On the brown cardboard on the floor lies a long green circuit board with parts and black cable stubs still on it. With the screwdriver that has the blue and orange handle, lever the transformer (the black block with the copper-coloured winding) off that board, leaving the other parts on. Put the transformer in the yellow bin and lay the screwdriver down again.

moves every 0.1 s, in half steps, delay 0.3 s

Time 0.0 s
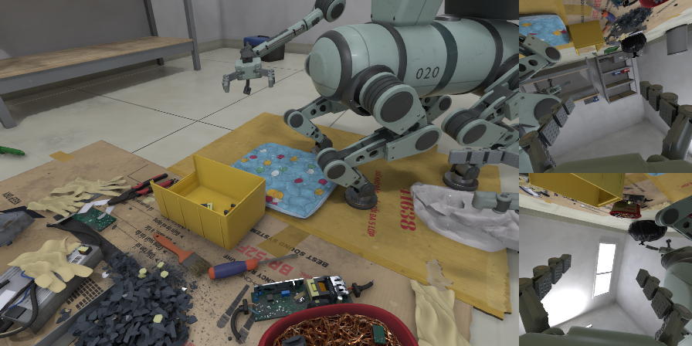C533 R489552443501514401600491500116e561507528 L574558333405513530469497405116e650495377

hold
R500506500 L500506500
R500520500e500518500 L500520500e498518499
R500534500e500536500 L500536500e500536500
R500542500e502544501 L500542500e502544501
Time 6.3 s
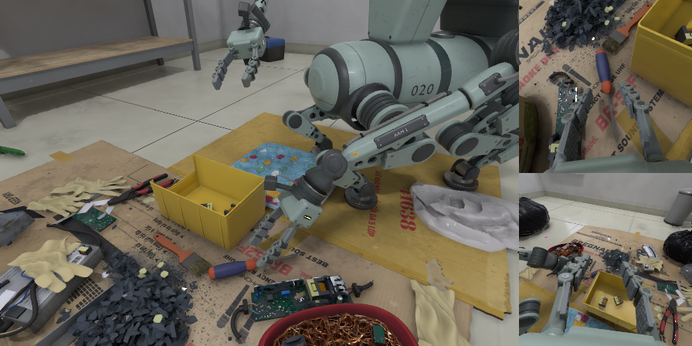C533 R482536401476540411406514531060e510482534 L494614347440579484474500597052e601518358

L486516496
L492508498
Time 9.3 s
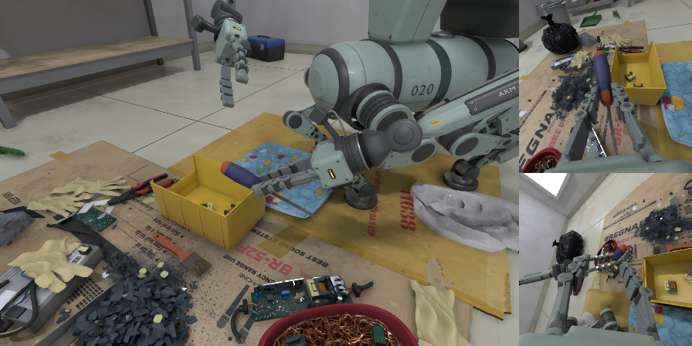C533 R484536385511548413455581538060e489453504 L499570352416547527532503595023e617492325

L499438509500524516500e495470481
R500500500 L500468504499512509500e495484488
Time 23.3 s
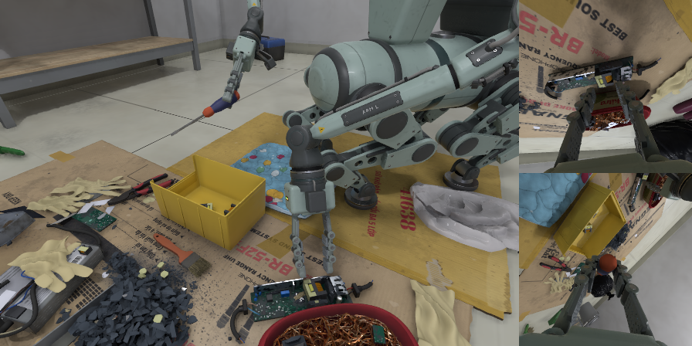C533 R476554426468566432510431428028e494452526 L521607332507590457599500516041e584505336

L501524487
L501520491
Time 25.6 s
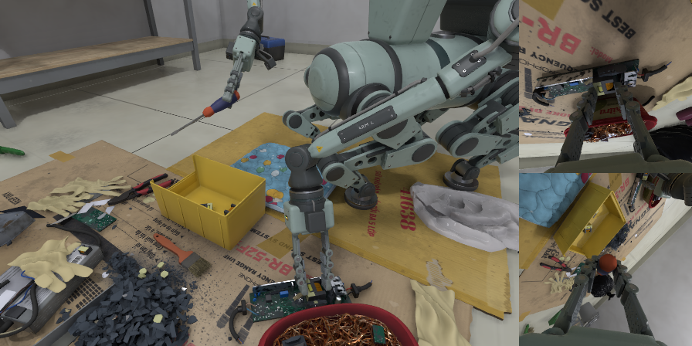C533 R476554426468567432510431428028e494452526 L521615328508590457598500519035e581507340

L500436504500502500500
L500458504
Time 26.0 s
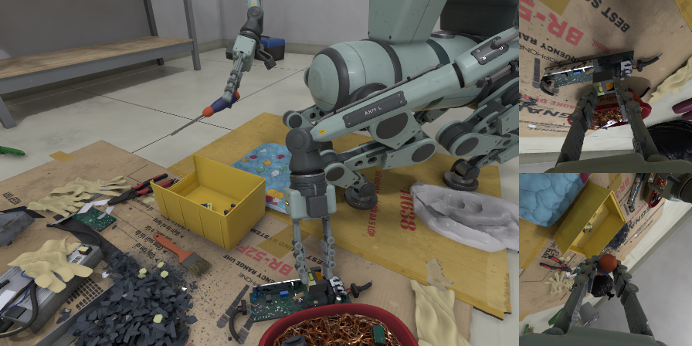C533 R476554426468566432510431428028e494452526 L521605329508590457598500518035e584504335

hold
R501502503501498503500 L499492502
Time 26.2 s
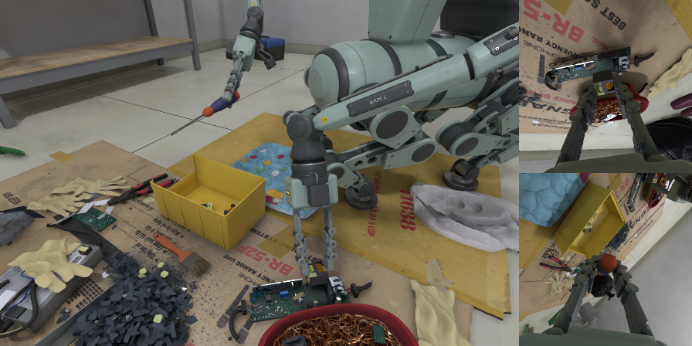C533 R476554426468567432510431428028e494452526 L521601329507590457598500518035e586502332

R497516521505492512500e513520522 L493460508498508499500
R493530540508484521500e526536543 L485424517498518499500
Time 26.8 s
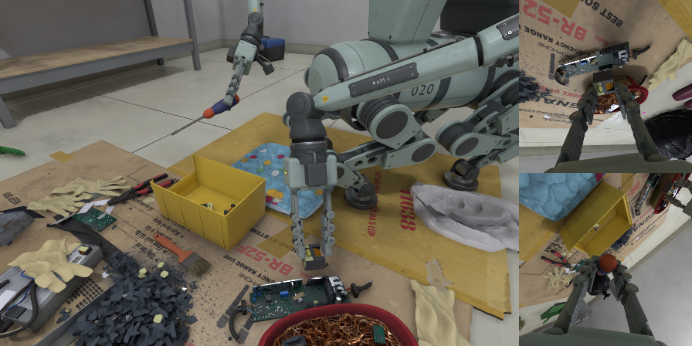C533 R475558431467566433523436426028e496455530 L519590332504590456600500509035e587499329

R491534550515482525500 L432480564501522498500
R490534552514482527500 L430492568502524501500
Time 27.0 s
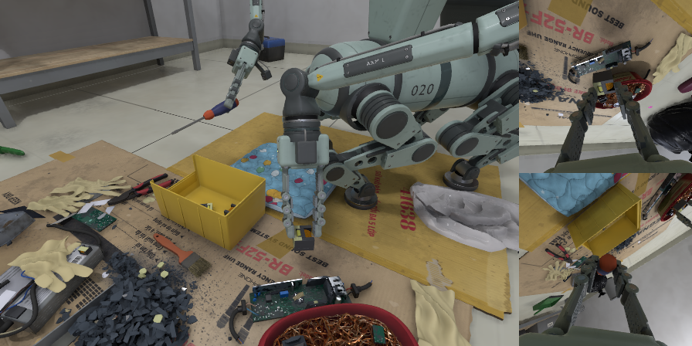C533 R474562437464566433534443425028e500459535 L514583337500590457600500500035e585497327

R491536550515484525500e529526526 L430498568502524501500
R491536550515484525500 L430502568502524501500
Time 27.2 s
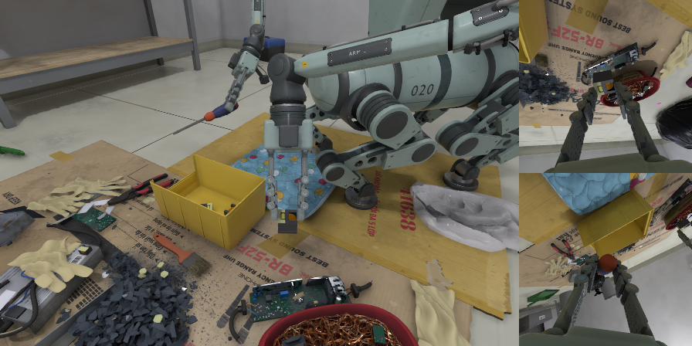C533 R473566443462566435544451425028e503462539 L506580344497590457600499491035e580498330

R491534550515484525500 L430504568502524501500
R491534550515482525500 L430504568502524501500
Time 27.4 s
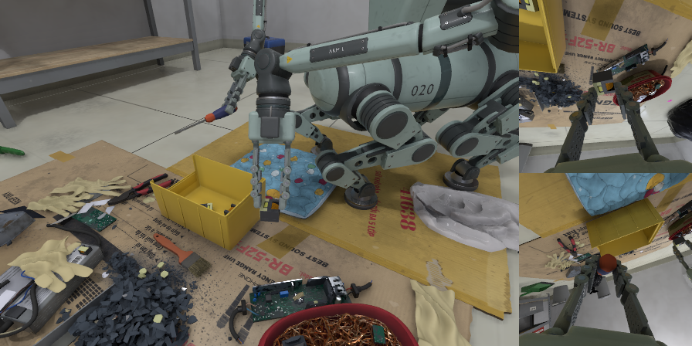C533 R472570448460565436554460426028e505464541 L499579352494590458598499482035e574500334

R490534552516482524500 L430502568502522501500
R492534553516482524500 L431502566503522502500
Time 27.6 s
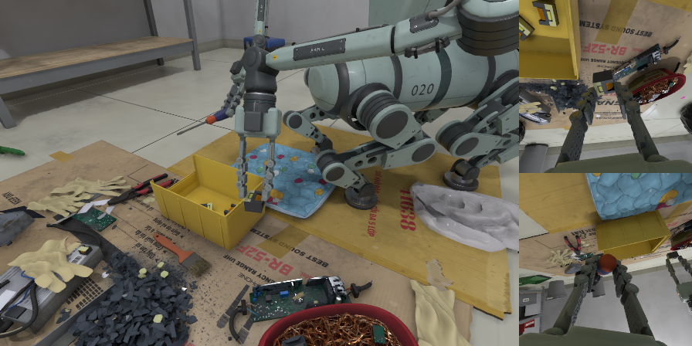C533 R471574454458565437562470427028e508467544 L491580359490591459596499474035e568502339

R493534551516482521500 L437502560503522502500
R489536549514482520500e508512502 L447508550502518501500
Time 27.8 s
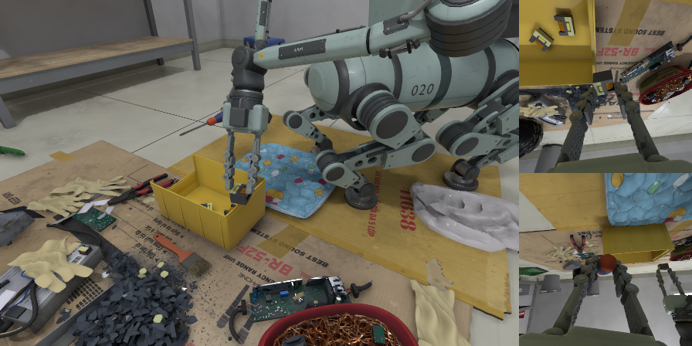C533 R470578460456565438569481431028e511469546 L483580366486591460594499465035e562503344

R475536539509488512500 L467536525500510500500
R464540525 L486566501
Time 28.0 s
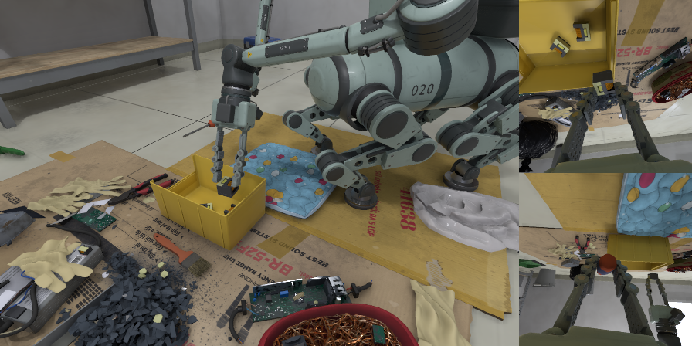C533 R469582465455565439575491435028e513471548 L476581373483591462591499458035e556503350

R467552520 L496586491502502501500
R480562518 L498592492
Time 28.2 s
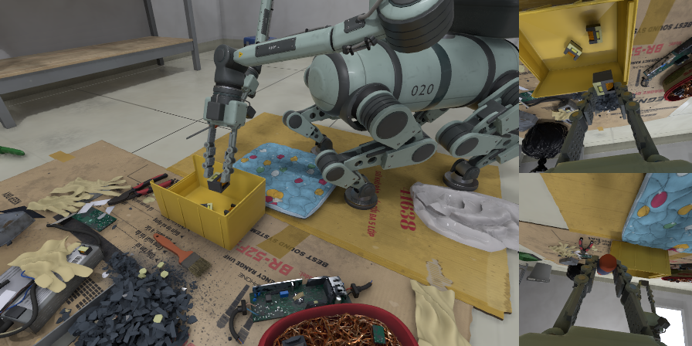C533 R467586470454565439580499440028e514473548 L470582378481591464588499452035e551503354

R496568514e509552461 L501588494
R507568511 L502576497
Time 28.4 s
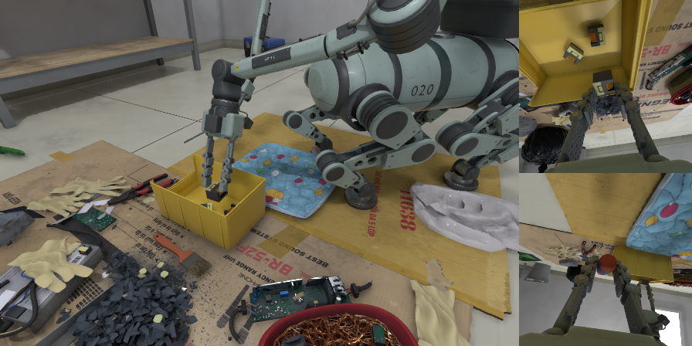C533 R463590473455565439580500440028e513475545 L469591378481591464588499452035e549504359

R515564509502502501500 L503560499
R518556506 L503548499
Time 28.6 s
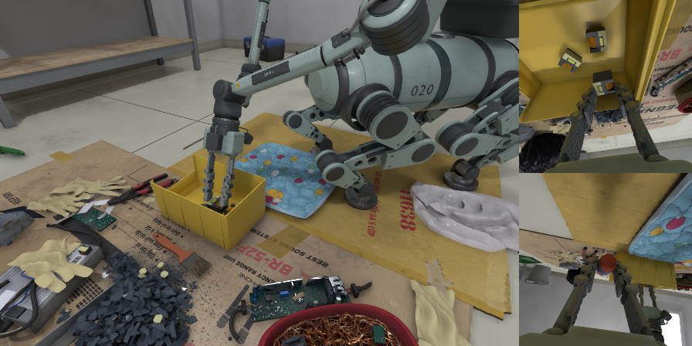C533 R462598474455565438580499441028e512479540 L469601377481591464587499451035e548506364

R519546504 L501536498
R514534504 L500526500
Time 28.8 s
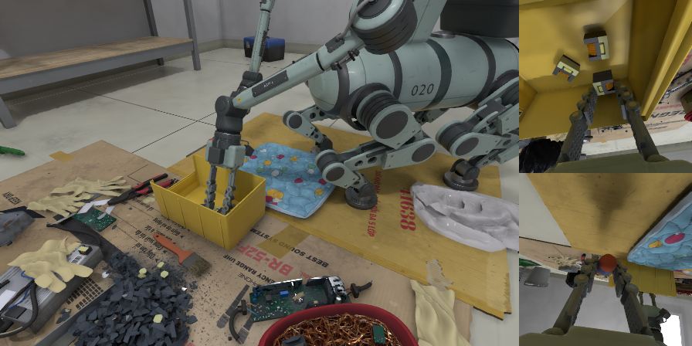C533 R463605475455565438580499440028e513485536 L469609377481591464587499451035e547506370

R508518502 L500514500
hold
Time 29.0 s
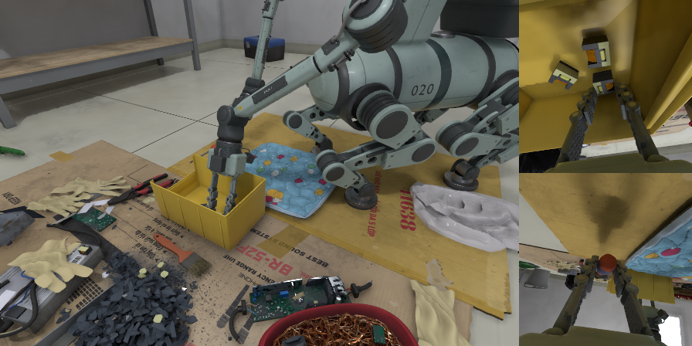C533 R465611476455565439580500440028e515490532 L469614377481591464587499451035e545507375

L503504499
hold
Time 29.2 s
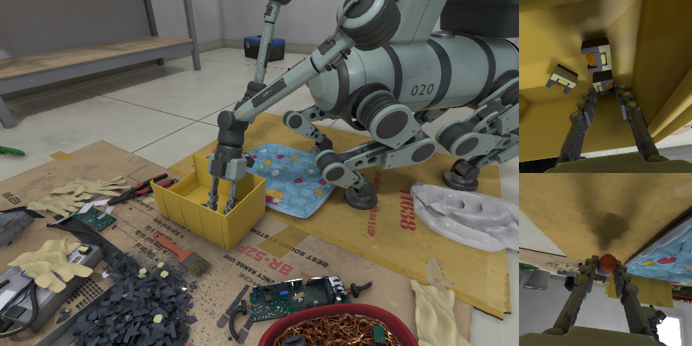C533 R466614476454565439580500440028e517493529 L469616377480591464587500451035e544506379

R499500502 L503504499500500500514
R502502504 L504506500
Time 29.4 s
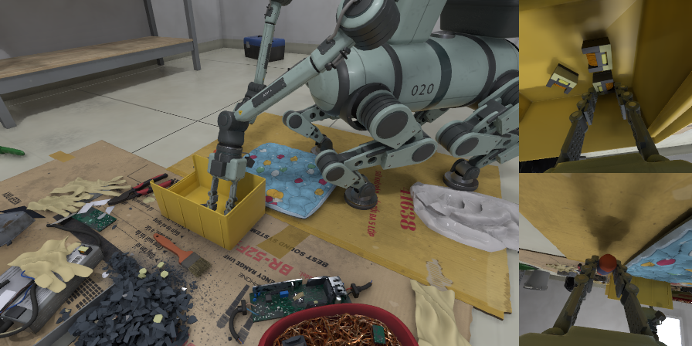C533 R467614476454565439580500440028e517494529 L469616377480591464587500451035e544506379

L507502500501498498500
R502514501e512516495 L505484499
R499526502e517528480 L503458499
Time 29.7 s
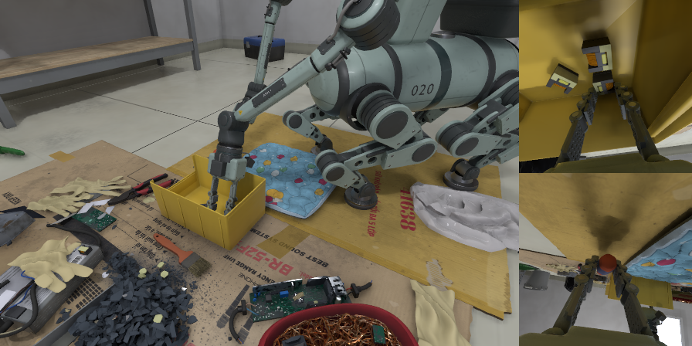C533 R466614476454565439580500440028e517494529 L469616377480591464587500451035e544506379

R502530501 L502430501
R500526500 L504416505
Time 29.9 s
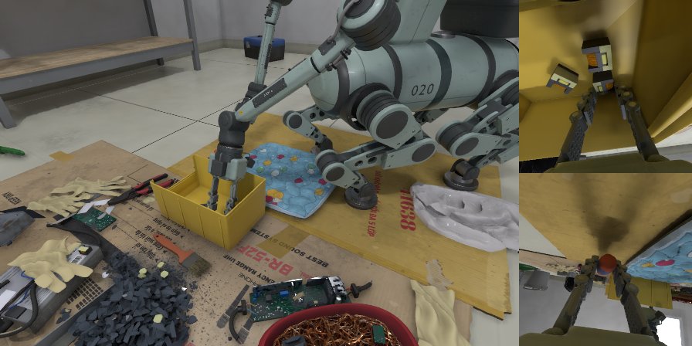C533 R467615477454565439580500440028e517494529 L469616377480591464588500452035e544507379

R500524500 L506410506
R498516499 L507410509
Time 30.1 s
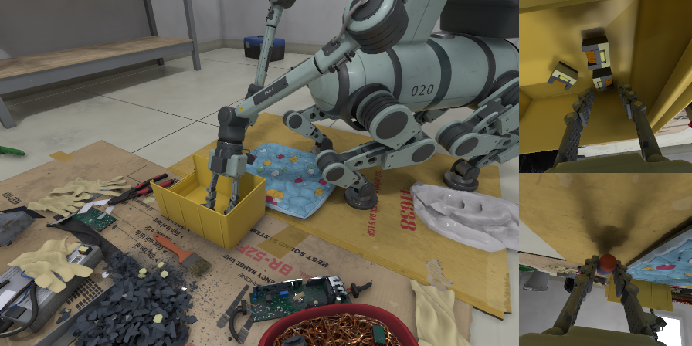C533 R467618477455565439580500440028e519497527 L469612377480591464588500452049e546507373

R500510500 L507408511
L508408514
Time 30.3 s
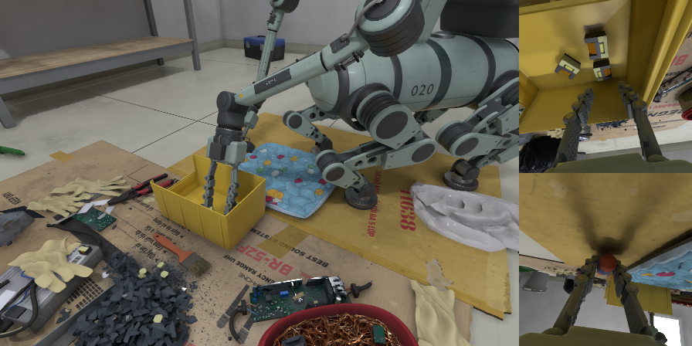C533 R467621477455565439580500440028e521500523 L469602377480591464588500452049e549507365

L508410514
R500506500501500498528 L508416514
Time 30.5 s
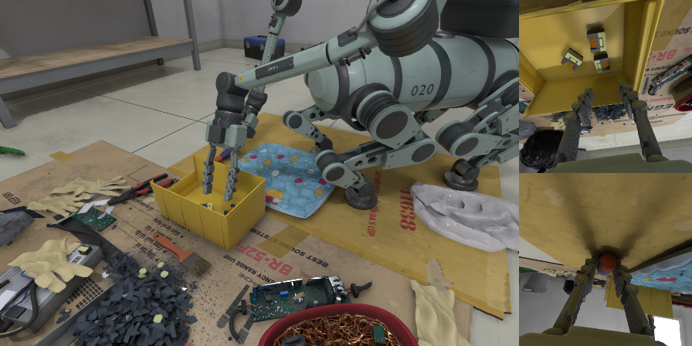C533 R467622477454565439580500440028e522502521 L470592378480591465588500452049e551506360

L507446509
hold
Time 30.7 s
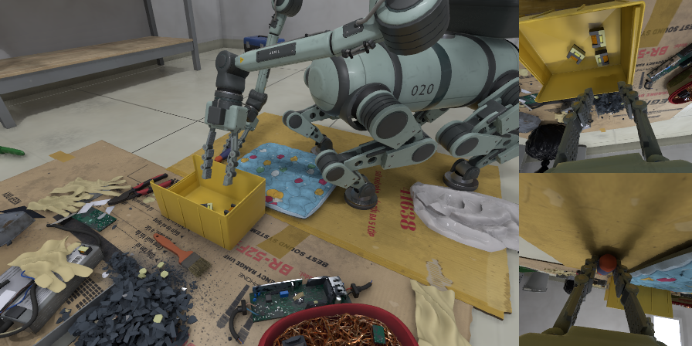C533 R467622477454565439580500440028e522502520 L471582380480591465588500452049e551504356

hold
hold
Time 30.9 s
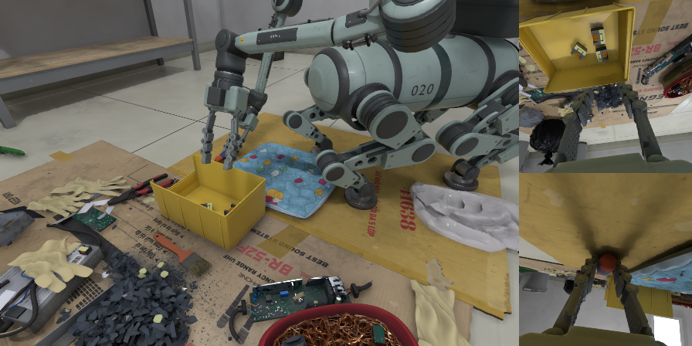C533 R467622477455565439580500440028e522502520 L472573382480591465588500452049e551503353

hold
hold
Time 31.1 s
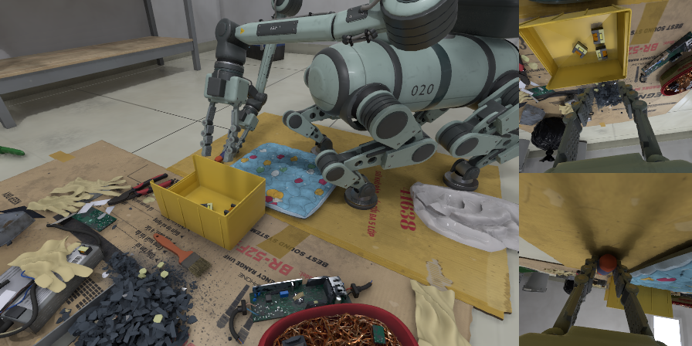C533 R467622477455565439580500440030e522502520 L472570382480591464588500452049e551502353

R503504502502500501497
hold
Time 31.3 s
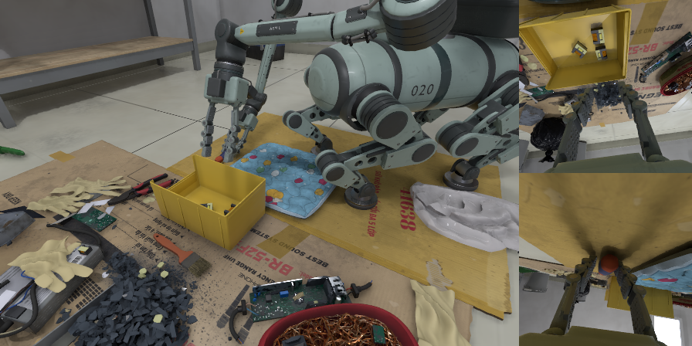C533 R466623477455565439580499440050e522503520 L472570382481591464588500452049e551502353

hold
R503500502
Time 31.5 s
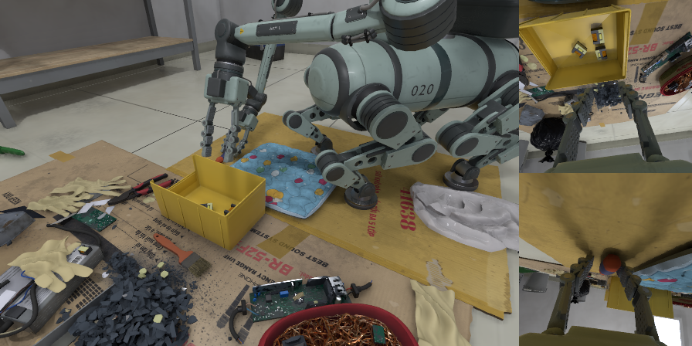C533 R466623477455565439580500440055e522503520 L472570382481591464588500452049e551502353

R501472503
R495440501501500498500
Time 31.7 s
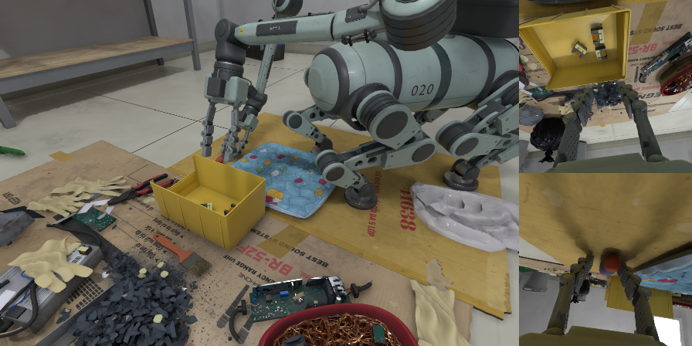C533 R466623477454564439580500440055e522503520 L472570382481591464588500452049e551502353

R478412501
R469406501
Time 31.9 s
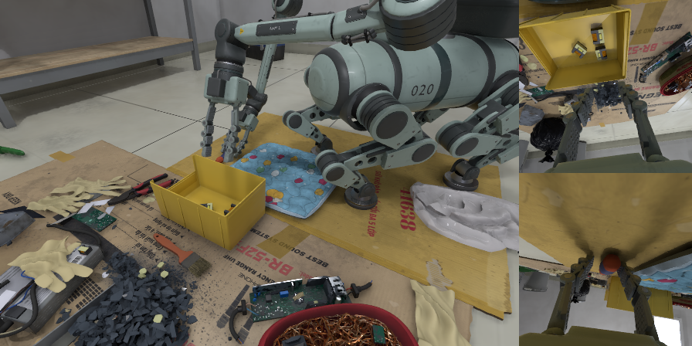C533 R467623477454565439580500440053e522503520 L472570382481591464588500452049e551502353

R458404501
R454414499498498499503
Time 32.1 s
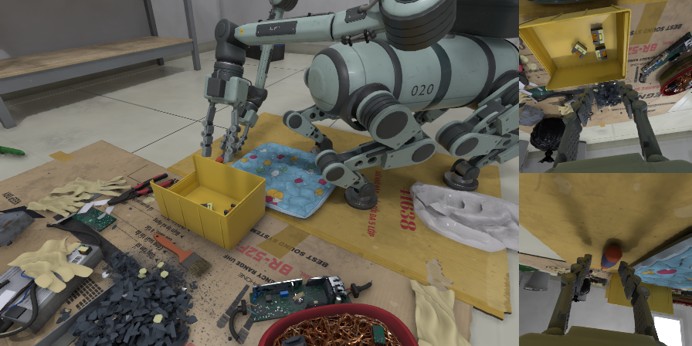C533 R466616477454565440580500440054e519496528 L472570382481591464588500452049e551502353

R470448499
R491482499
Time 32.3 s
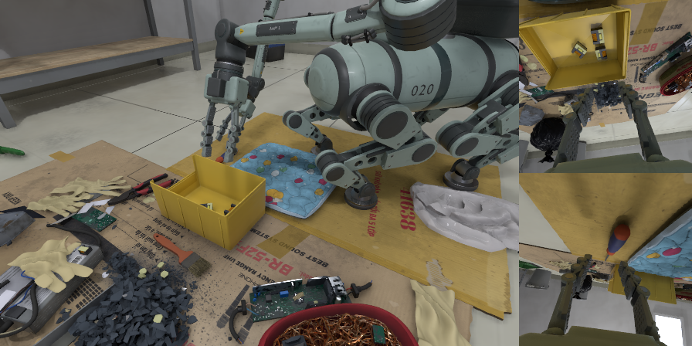C533 R463606477454565440580500440054e516488536 L472570382481591464588500452049e551502353

L500500500
R499500502499500502500
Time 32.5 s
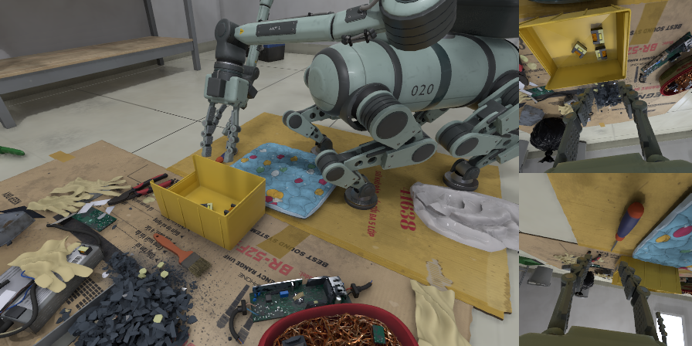C533 R458597477454565440580500440054e513480541 L472570382481591464588500452049e551502353

R500500500
hold
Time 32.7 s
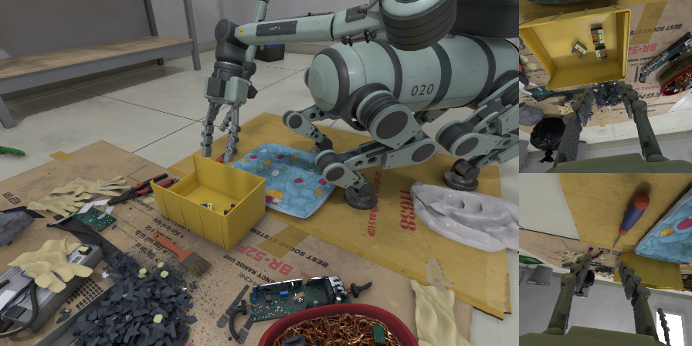C533 R457594477455566439580500440057e513479541 L472570382481591464588500452049e551502353

R500500500
hold
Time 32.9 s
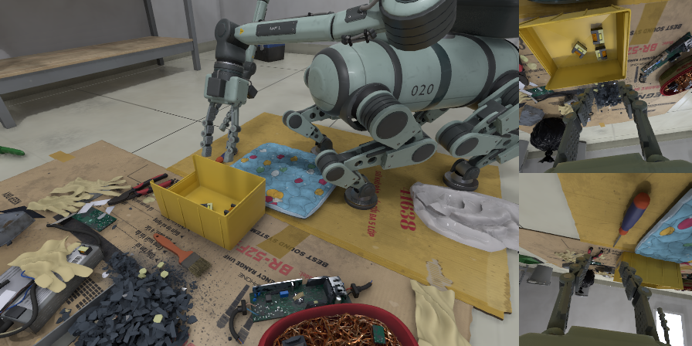C533 R457594477455565439580500440057e513479541 L472570382481591464588500452049e551502353

hold
hold
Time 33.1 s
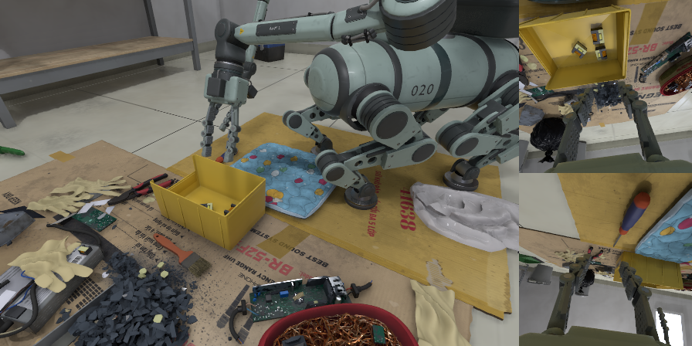C533 R457594477455565439580500440057e513479542 L472570382481591464588500452049e551502353

hold
hold
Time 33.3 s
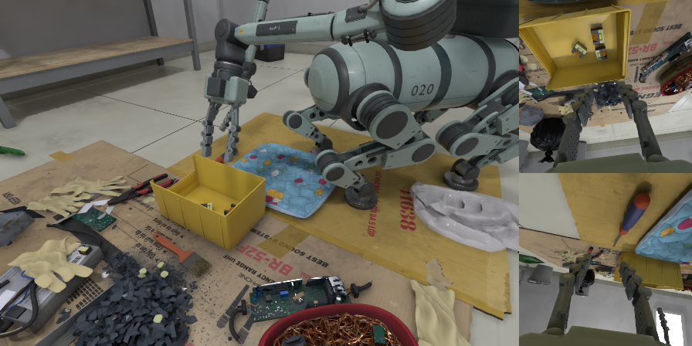C533 R457594477455565439580500440057e513479542 L472570382481591464588500452049e551502353

hold
hold
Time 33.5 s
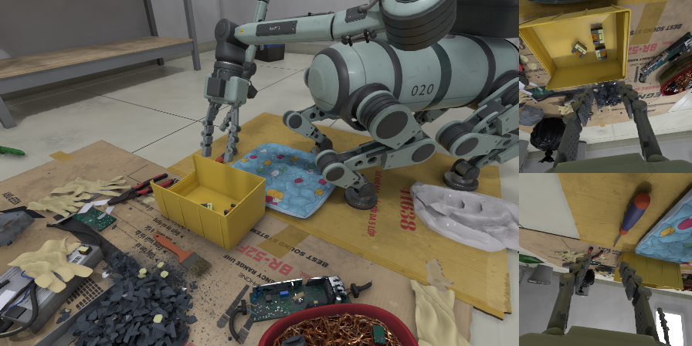C533 R457594477455565439580500440057e513479542 L472570382481591464588500452049e551502353

hold
hold
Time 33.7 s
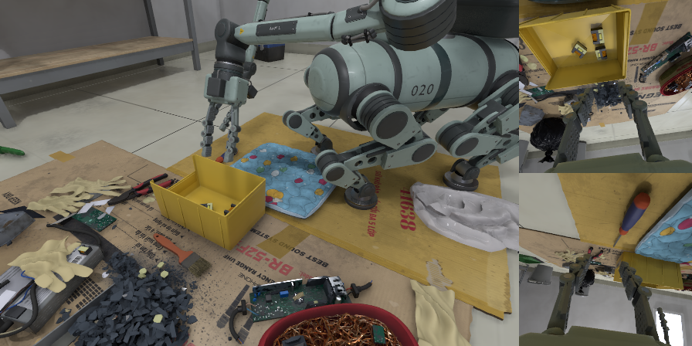C533 R457594477455565439580500440057e513479541 L472570382481591464588500452049e551502353

done
